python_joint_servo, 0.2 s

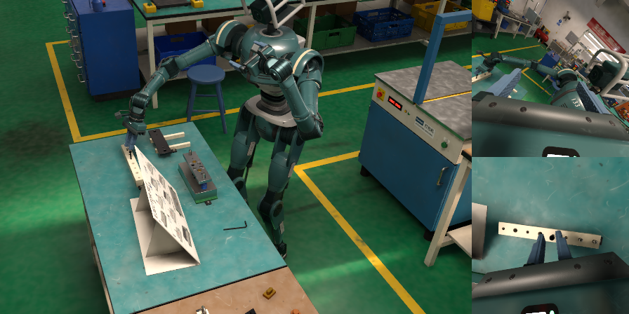R joints 58 35 -62 71 51 -70 36, 624 -262 109, 37 -1 -93, -6 -100 -1, 21. L joints 66 39 -10 98 -44 87 -2, 375 162 608, -20 -97 -11, -90 14 41, 110. Torso joints 476. Base. Camera 1634 1284 1367, -60 -54 -59, -69 72 4
right.servo_j([1.005, 0.614, -1.078, 1.244, 0.886, -1.227, 0.625])
right.gripper.move(0.021)
left.servo_j([1.146, 0.681, -0.183, 1.711, -0.764, 1.526, -0.031])
left.gripper.move(0.110)
torso.move(0.476)
base.move(0.000, 0.000, 0.000)

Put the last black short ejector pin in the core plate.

right.servo_j([0.993, 0.606, -1.116, 1.211, 0.887, -1.172, 0.631])
left.servo_j([1.144, 0.681, -0.182, 1.712, -0.763, 1.526, -0.032])
